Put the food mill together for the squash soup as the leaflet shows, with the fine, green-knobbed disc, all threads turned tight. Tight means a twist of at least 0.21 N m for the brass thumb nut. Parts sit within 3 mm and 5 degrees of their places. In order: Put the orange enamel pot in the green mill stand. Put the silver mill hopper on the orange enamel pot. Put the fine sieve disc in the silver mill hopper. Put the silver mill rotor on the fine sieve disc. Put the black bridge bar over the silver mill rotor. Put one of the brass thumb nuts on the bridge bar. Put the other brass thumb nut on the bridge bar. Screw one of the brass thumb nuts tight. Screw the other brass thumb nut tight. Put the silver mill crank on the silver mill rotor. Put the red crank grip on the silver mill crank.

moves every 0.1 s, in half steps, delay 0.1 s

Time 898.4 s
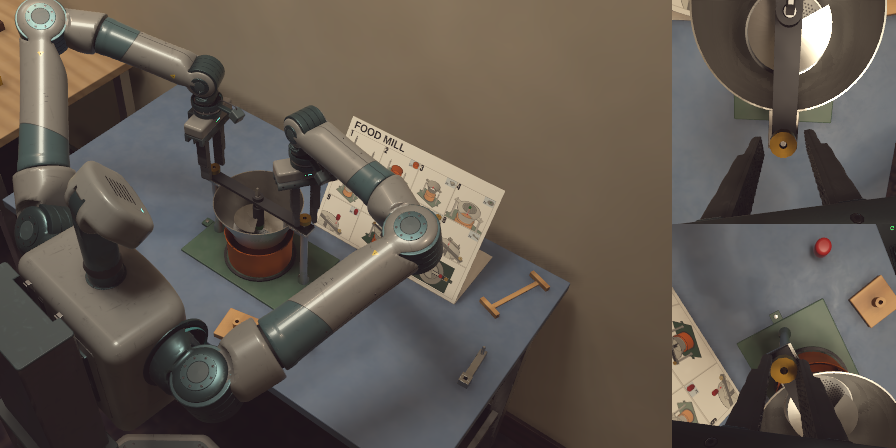C547 R496821555500600500404500471028e544758485 L442822596500600500456500410047e360734604

R501508496
R501506496
hold
R500498498
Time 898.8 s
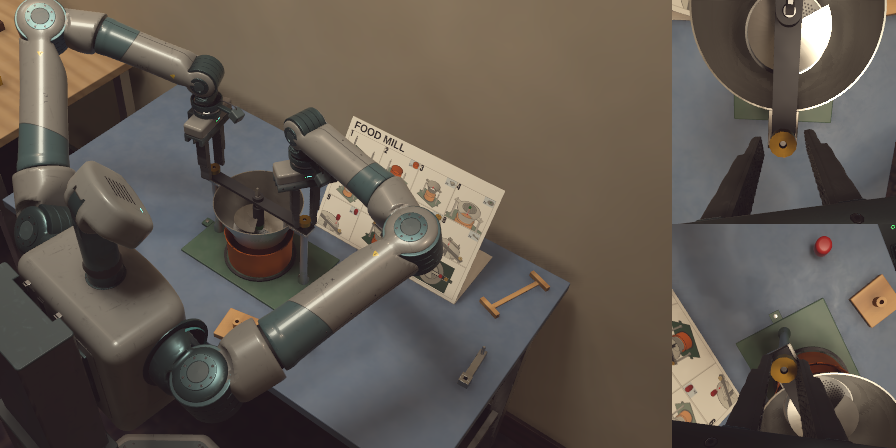C547 R496822555500600500404500471028e544759485 L442822596500600500456500410047e360733604

hold
hold
hold
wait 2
R501498496
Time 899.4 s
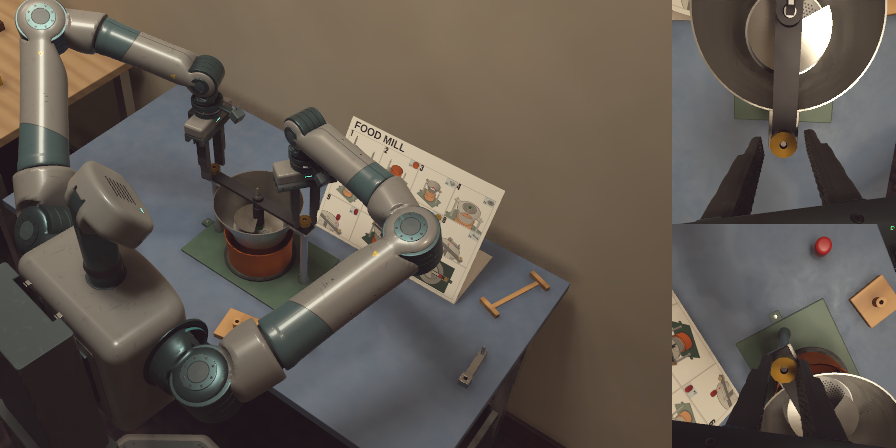C547 R496822555500600500404500471028e544759485 L442822596500600500456500410047e360734604

L502498499500500500460
L502498499500500500460
L503498497500500500460
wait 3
R501498496500548500500 L502498499502548499500
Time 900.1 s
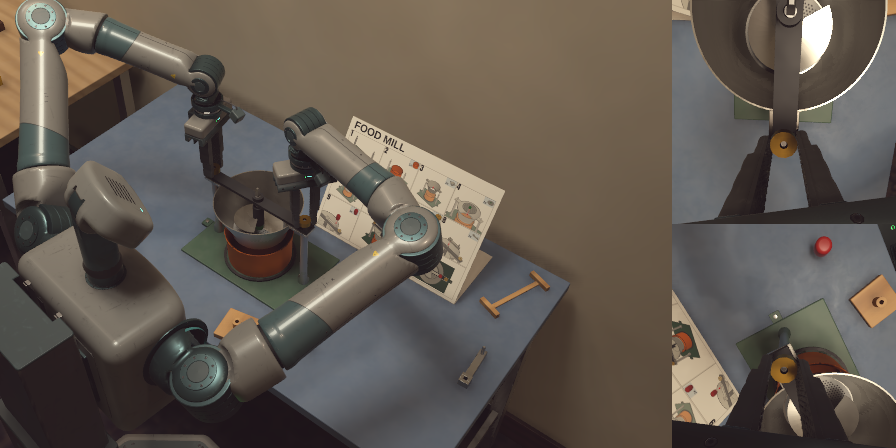C547 R496822555500600500404500471028e544759485 L442822596500600500456500410029e360734604

R501500496502594500500e495482497 L502500499502598499500
R501500496502634500500 L504500499502638499500
R501500496502646500500e491464494 L504500499502652500500e503540523
R501500496500652500500 L507500498500658500500
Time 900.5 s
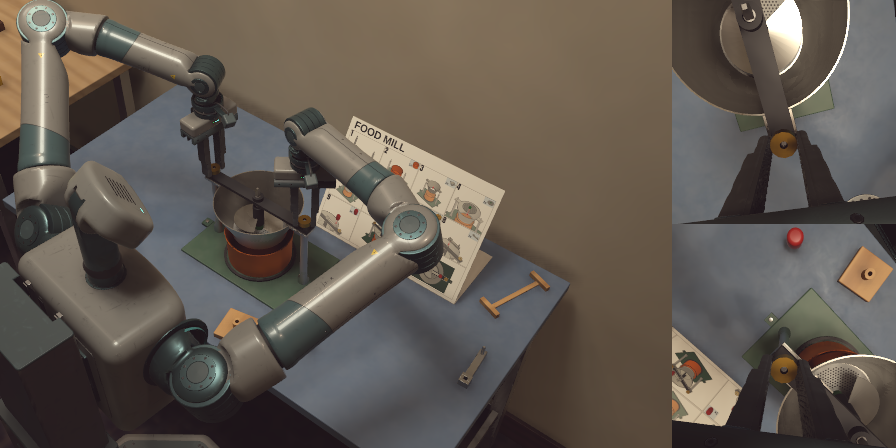C547 R496822555500600500401500510028e544757484 L442822596500600500425500434029e360737606

R501500496500652500500e487460495 L507500498500658500500e503536519
R501500496500652500500 L507500498500658500500
R501500496500652500500e483458494 L505500495500658500500e504534517
R501500496500654500500 L505500495500658500500
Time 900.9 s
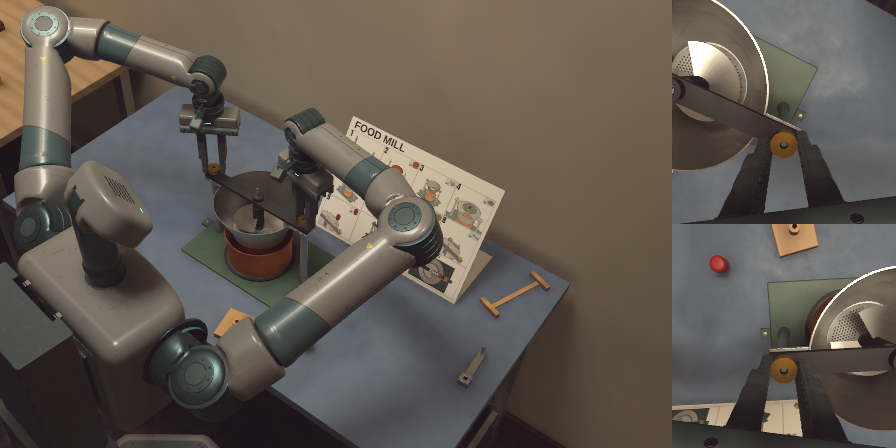C547 R496822555500600500442500581027e542751483 L442822596500600501401500516029e360743609

R501500496500654500500e479454495 L505500495500660500500e504532515
R501500496502654500500 L505500495500660500500
R501500496502652500500e474452496 L506500493500660500500
R501500496500652500500 L504500493500658500500
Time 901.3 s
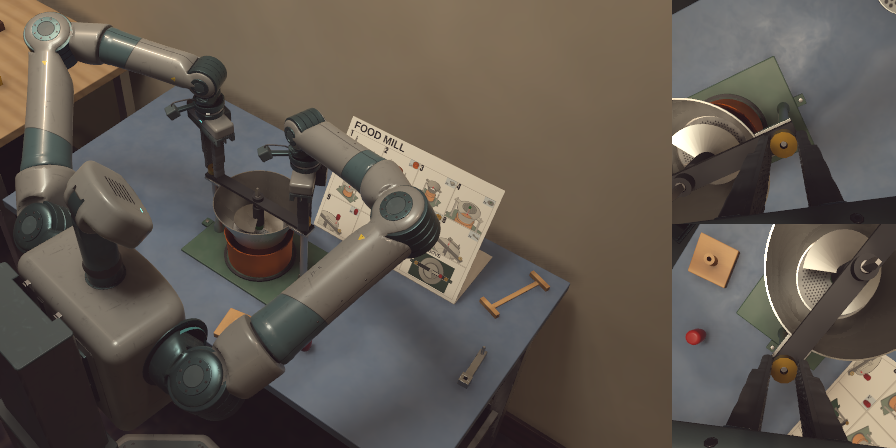C547 R496822555500600500524500597027e539743482 L443822596500600501450499586029e360748612

R501500496500652500500e467448498 L504500493500658500500e505528512
R501500496500652500500 L502500492500658500500e503528511
R501500496500652500500 L501500494500658500500e504526509
R501500496500654500500 L501500494500658500500
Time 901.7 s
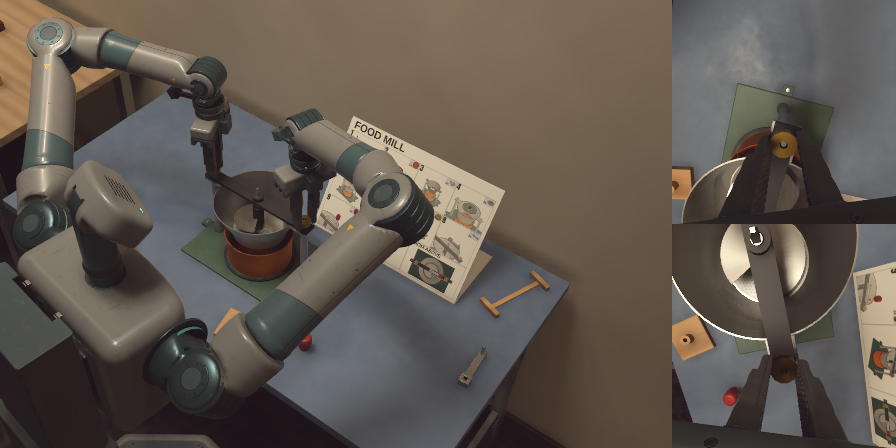C547 R496822555500600500589500546027e534735481 L443822596500600501535499594029e360752614

R501500496500654500500e454448503 L501500494500658500500
R499500496500650500500 L501500494500656500500
R499500496500648500500e445446505 L499500496500654502500e504524509
R499500496500646500500 L499500496500654502500
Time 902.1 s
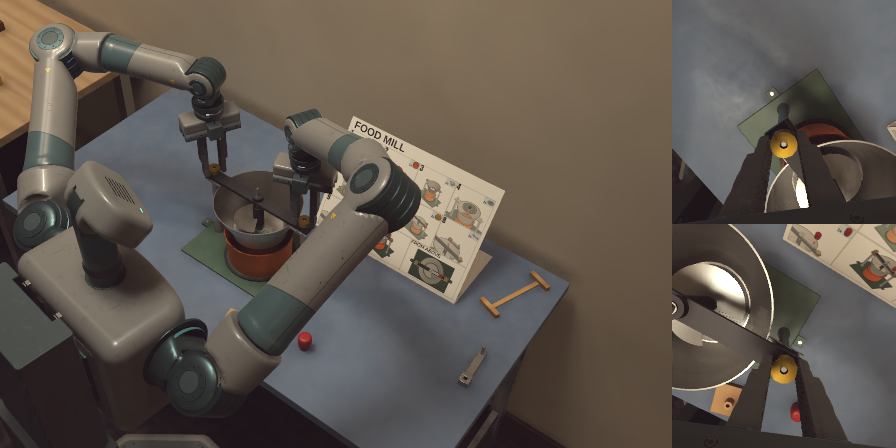C547 R496822555500600500593500463027e527726481 L442822595500600501594499533029e360757615

R499500496500646500500e436448509 L499500496500652502500
R501500496500646500500 L500500498500652500500
R501500496500646500500e425450513 L500500498500652500500e504522507
R501500496500644500500 L500500498500652500500
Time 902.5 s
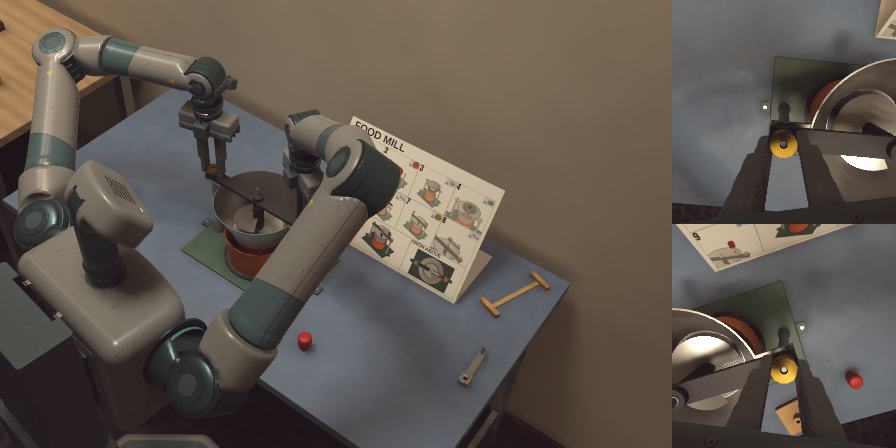C547 R496822555500600500536500407027e517717481 L442823595500600500587500451029e360761617

R500500498500644498500 L500500498502650500500
R500500498500616498500e432468516 L502500499502622500500e505518505
R500500498500574498500 L502500499500576500500
hold
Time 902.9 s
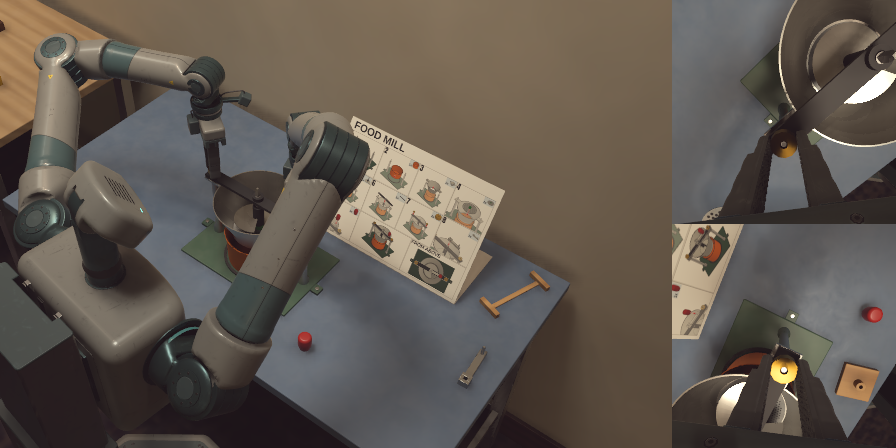C547 R496823555500600500459500409027e505710483 L442823596500600500525500403029e361764618

hold
hold
hold
L500498498
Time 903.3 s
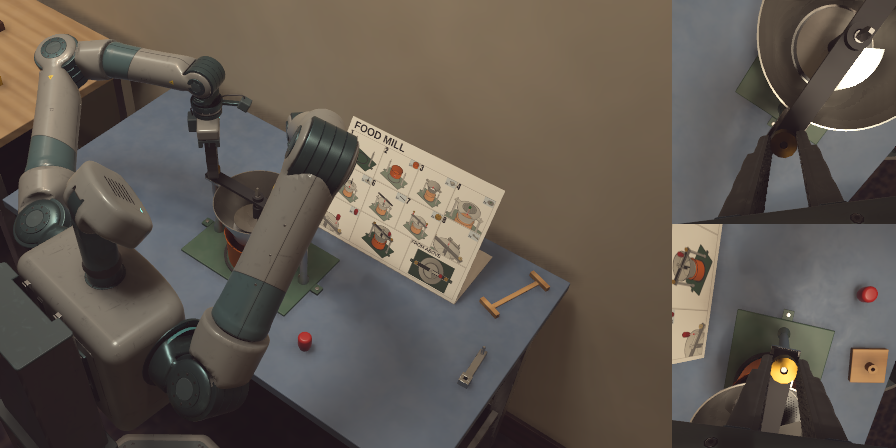C547 R496823555500600500446500416027e502709483 L442823596500600500510500400029e361765618

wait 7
R501500496500498500512 L500498498500500500510
hold
hold
hold
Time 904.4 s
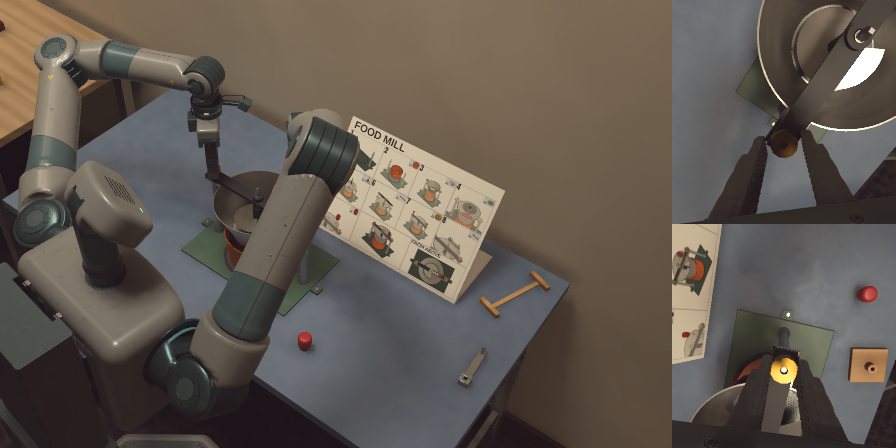C547 R496823555500600500446500416027e502709483 L442823596500600500510500400039e360765618

hold
hold
hold
R497498497500468500500e546526497 L501498496502466500500
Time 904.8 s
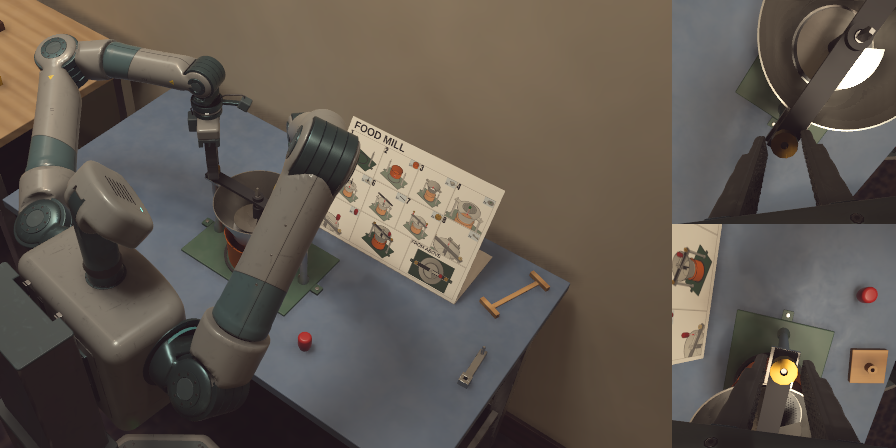C547 R496823555500600500446500416039e502709483 L442823596500600500510500400039e360765618

R497498497500426500500e606564489 L505498495502420500500
R500498498500388500500e650602485 L507498496500380500500
R507498498502370500500 L507498496500358500500
R508498500502364500500 L503498497500352498500e497482495
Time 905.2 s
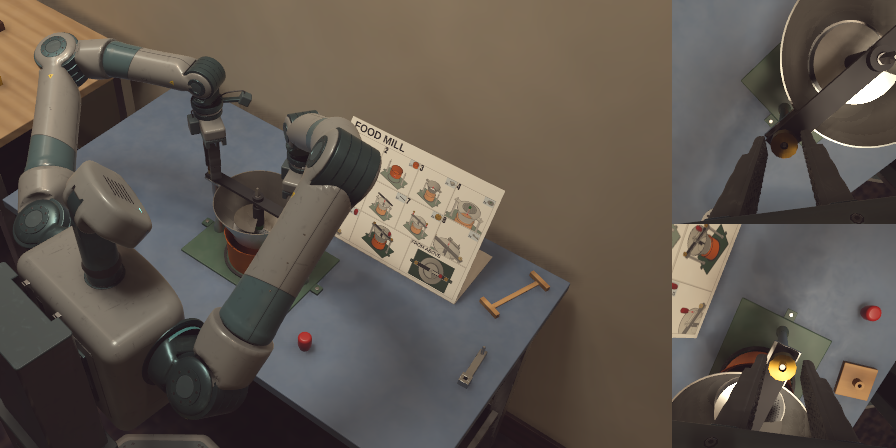C547 R495823555500600499475499403039e515716482 L442823596500600501542501409039e361763617

R502496499502362499500 L499498498500350498500
R497498497500360498500 L497498497500348498500e498478493
R497498497500360500500 L499498498499348498500
R500500498500360500500e541558508 L500498498498348500500e500476492
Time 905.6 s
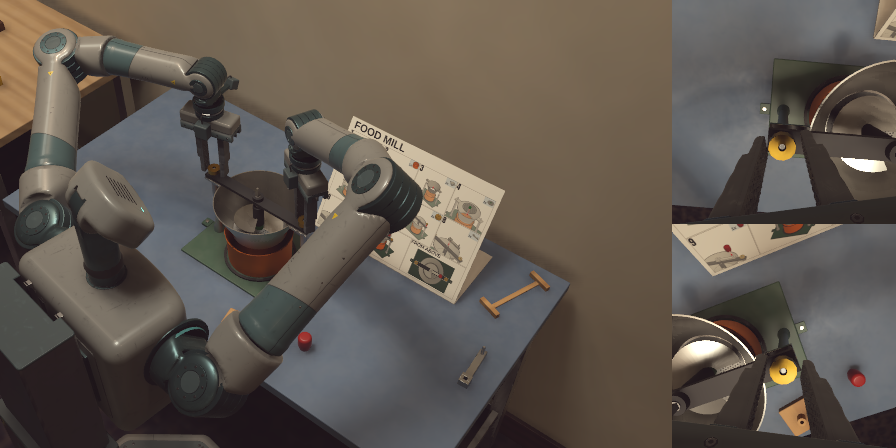C547 R496823555500600501550500413039e529728481 L442823596500600501595500470039e360760617

R502500499500362500500 L500498498500348500500
R502498499500362500500 L501498496500348500500
R499498496500362500500e527550509 L499498496500348498500e500478492
R499498496500360498500 L499498496500348498500
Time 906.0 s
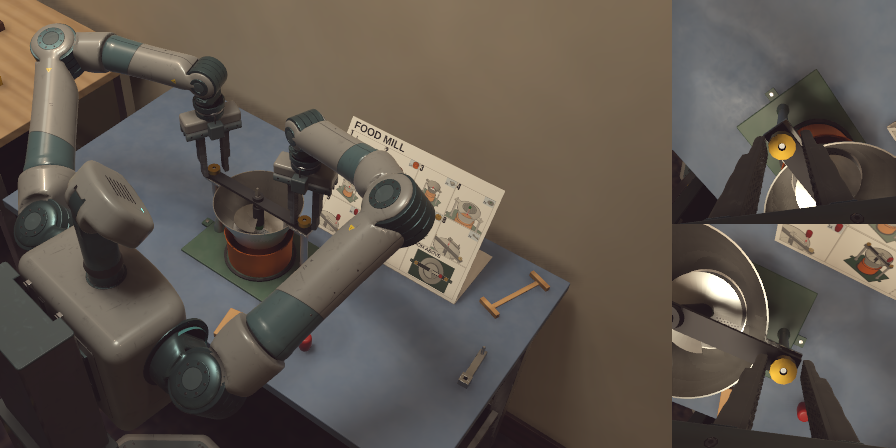C547 R496823555500600501597500474039e535737481 L443823596500600500585500552039e360756615

R499498496500360498500 L499496498500348498500e500474490
R499498496500360498500 L499496498500350500500
R500500498498360500500e518544511 L500498498500350498500e502472490
R500500498498360500500 L500498498500348498500
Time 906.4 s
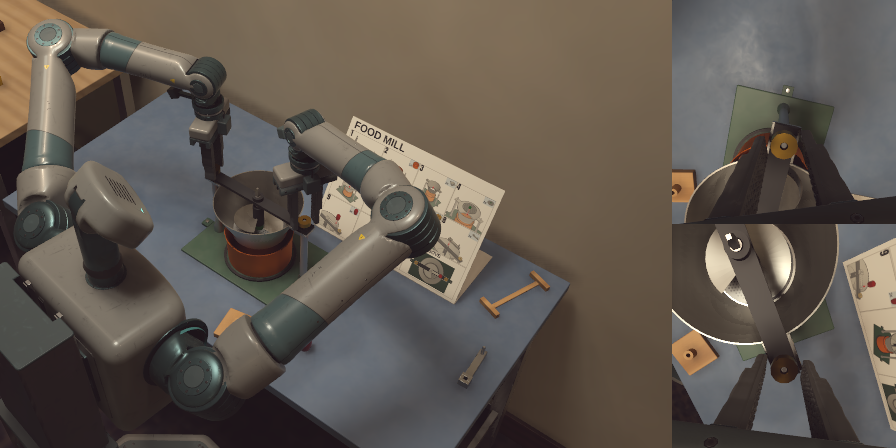C547 R496822555500600501587500550039e539745482 L442823596500600500517500599039e360752614

R500500498500360500500 L501498496500348498500e503470488
R499498498500360500500 L499498496500348498500
R499498496500360500500e513538507 L499498496500348500500e505470487
R501498496500360498500 L501498496500348500500
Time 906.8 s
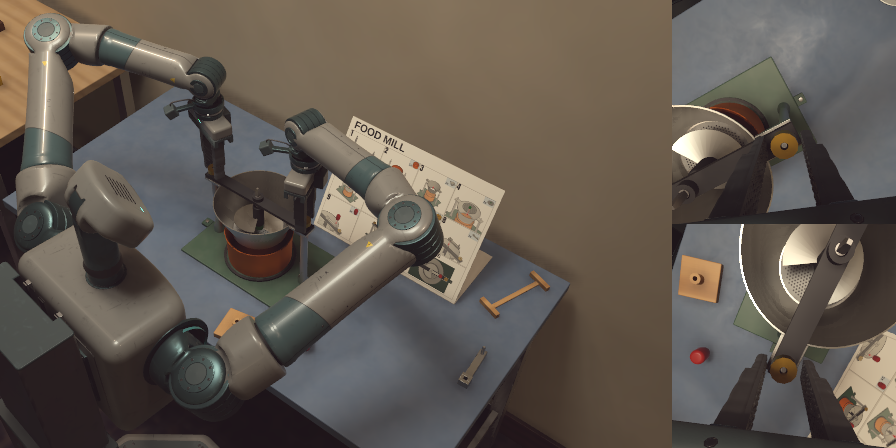C547 R496823555500600500526500597039e542752483 L442823596500600501437500578039e359748612

R500500498500362500500 L500496498500348500500e506468485
R500498498500362500500e507528506 L500496498500348498500
R500498498500362500500e505520505 L499496498500350498500
R499498496500392500500 L499498498500382500500
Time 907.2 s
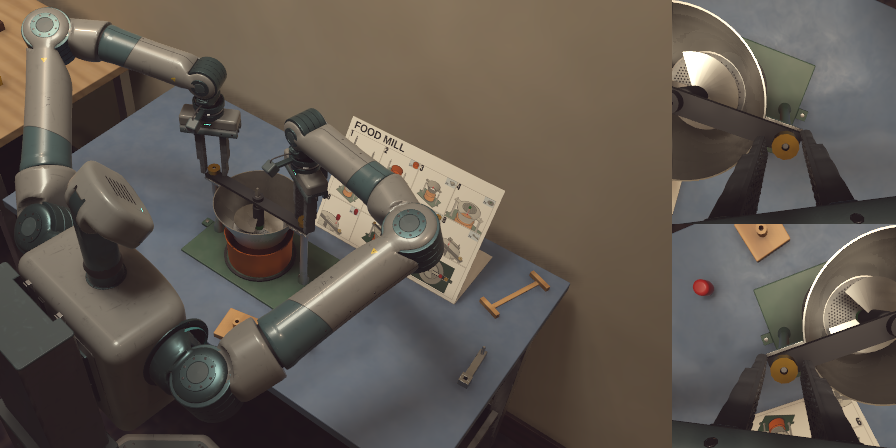C547 R496823555500600500450500587039e544757485 L443823596500600501400500503039e360743609

R499498496500434500461 L499498498500430500461
L500498498500470500500
hold
hold
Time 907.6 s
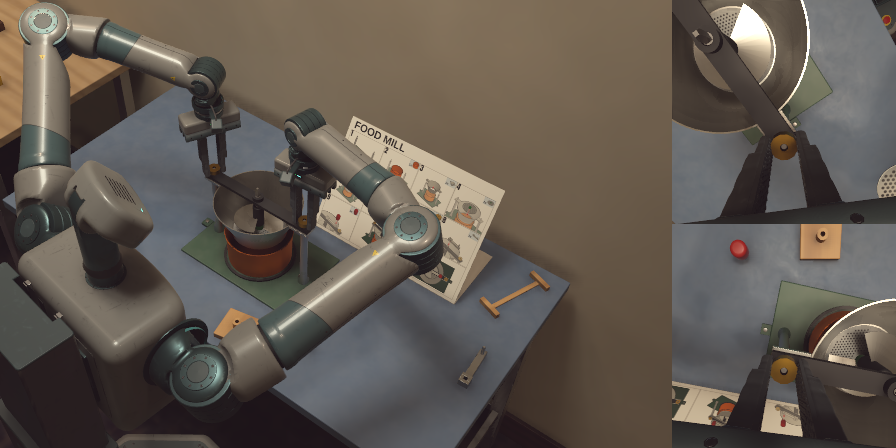C547 R496823555500600500416500554027e544759485 L442823596500600500411500454027e360739608

hold
R500500498502534500500 L502498499500536500500
R500500498502582500500e495480497 L502498499500584500500e502520511
R500500498500624500500 L502498499500626500500
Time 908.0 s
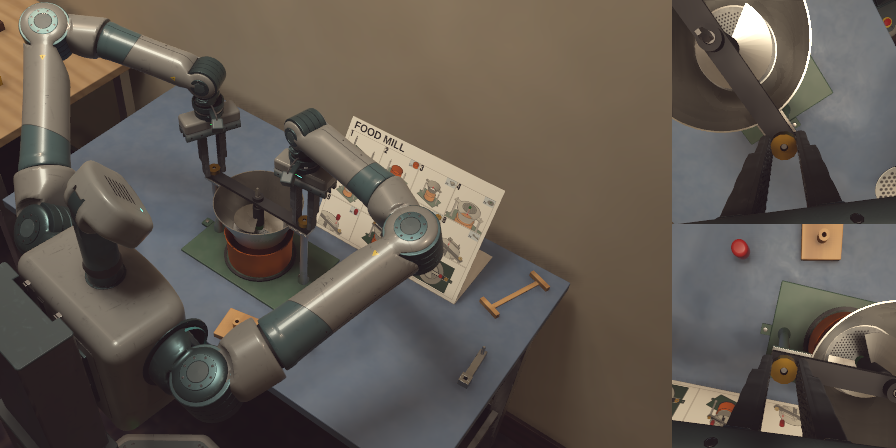C547 R496823555500600500417500556027e544759485 L442823596500600500410500456027e360739608

R500500498500646500500e487460493 L502498499500648500500
R500500498500654500500 L502498499500656500500
R500500498500656500500 L502498499500658500500e500534516
R500500498500656500500 L503498497500660500500
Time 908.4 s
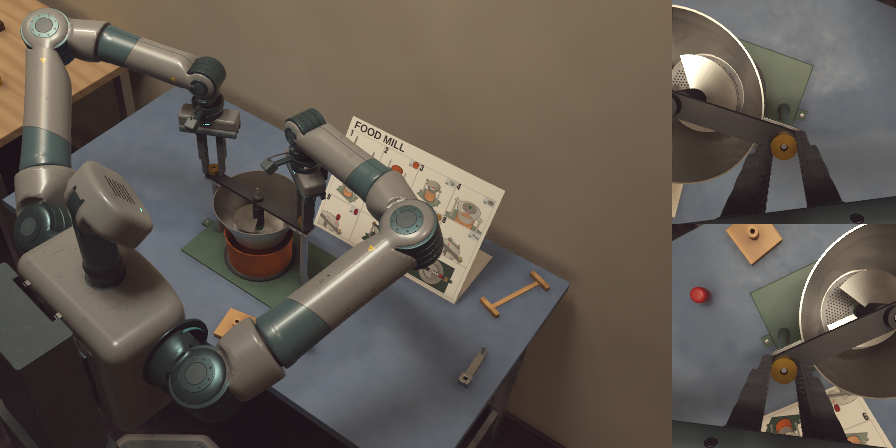C547 R496823555500600500477500597027e542753484 L442823596500600500404500527027e359745610

R501500496500656498500e481456495 L503498497500660500500e505528514
R501500496500656498500 L503498497500660500500
R501500496500658500500e475448494 L503498497500660500500
R501500496500658500500 L503498497500660500500e505528512
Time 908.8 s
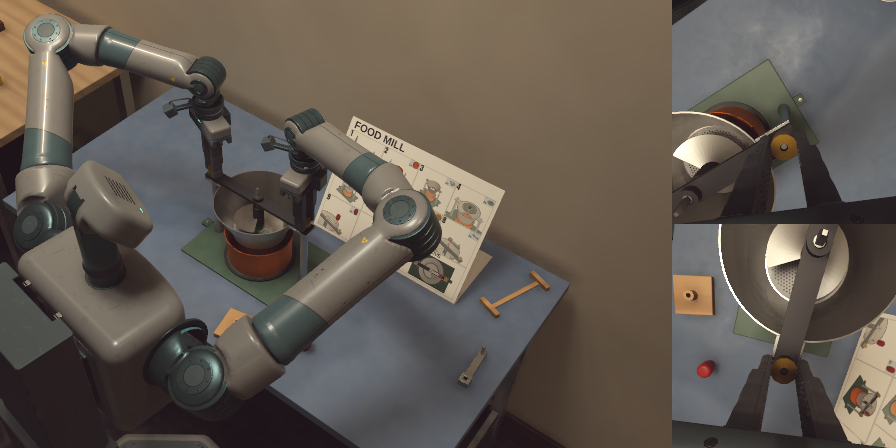C547 R496823555500600500560500580027e540746483 L442823596500600500460500592027e359749613

R501500496500656500500 L503498497500660500500
R501500496500656500500 L505498497500660500500
R501500496500656500500e465450500 L503498497500660500500e505528512
R501500496500656500500 L503498497500658500500
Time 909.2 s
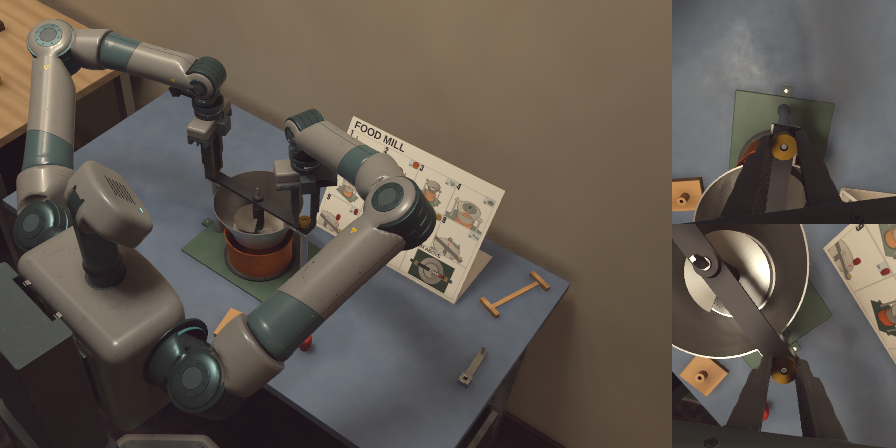C547 R496823555500600500600500505027e536738481 L442823596500600500545500589027e360754614

R501500496500652500500 L503498497500654500500e506522508
R501500496500650500500e454448503 L503498497500652500500
R501500496500650500500 L503498497500652500500
R501500496500650500500 L503498497500652500500
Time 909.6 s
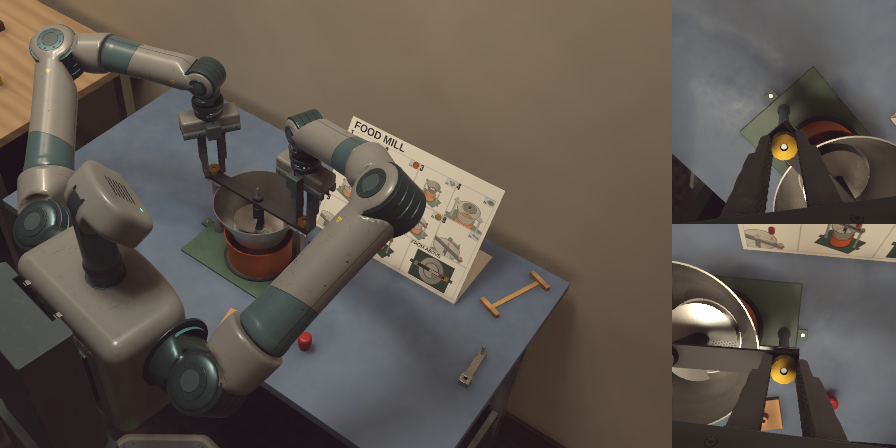C547 R496823555500600500569500427027e529729481 L442823596500600501597500524027e360758616

R501500496500650500500e440448508 L503498497500652500500e508524508
R501500496500648500500 L503498497500652500500
R499500496500648500500 L503498497502652500500e507518506
R499500496500648498500 L503498497502652500500
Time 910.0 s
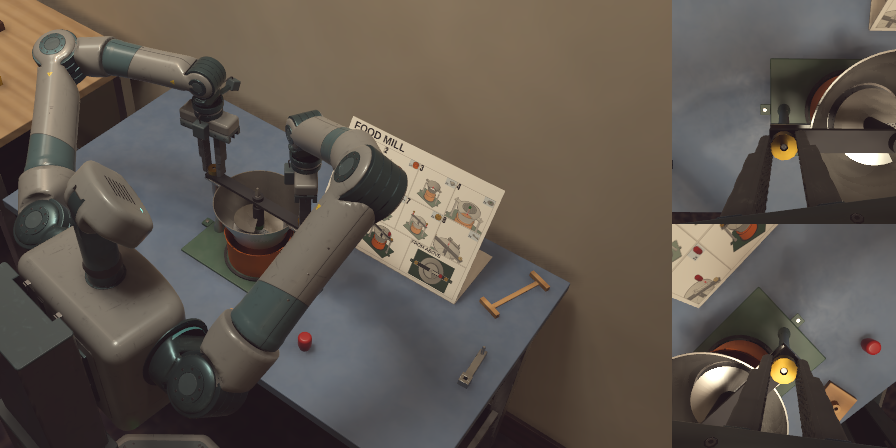C547 R496823555500600500492500400027e520720481 L442823596500600500583500444027e360762617

R499500496500650500500e418452517 L503498497502652500500e509520506
R500500498500636500500 L503498497502638500500
R500500498500594500500 L503498497502598500500
hold
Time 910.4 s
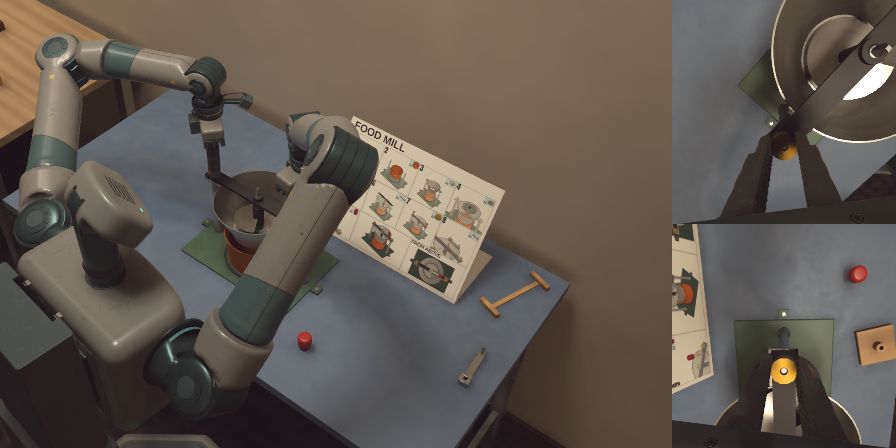C547 R496823555500600500421500438027e508711482 L442823596500600500515500401027e361765618

hold
hold
hold
L500498498500500500500
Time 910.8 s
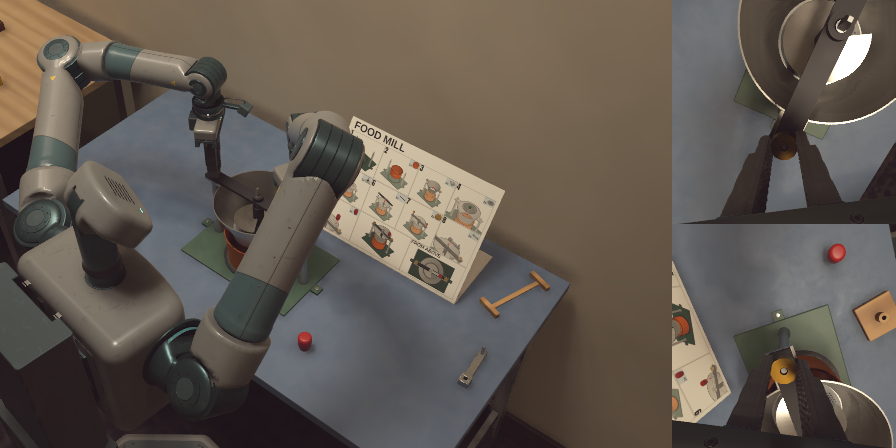C547 R496823555500600500410500457027e504710483 L442823596500600500493500400027e362766618

hold
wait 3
R500500498500500498512 L500498498500500500512
hold
hold
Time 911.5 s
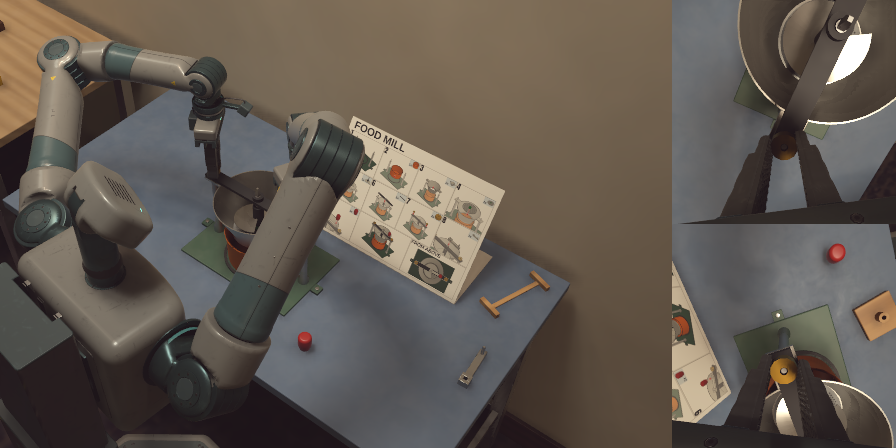C547 R496823555500600500410500457040e504710483 L442823596500600500493500400031e362766618

L499498496
R499498496500474500500e537522499 L499498496502476499500
R499498496500428500500 L501498496502432499500
R499498496500386502500e610570490 L503498497500390498500e499486496
